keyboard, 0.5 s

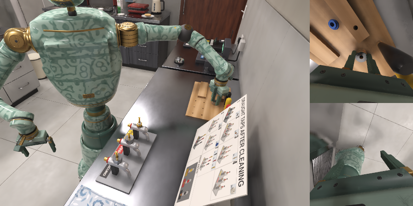R -538 738 547, 0 100 0, -97 0 -24, 110. L 369 632 841, 1 100 0, 37 0 -93, 32. Base. Camera 1561, 1 61 79, 100 -2 0

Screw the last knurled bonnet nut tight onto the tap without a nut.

L> r21 x9
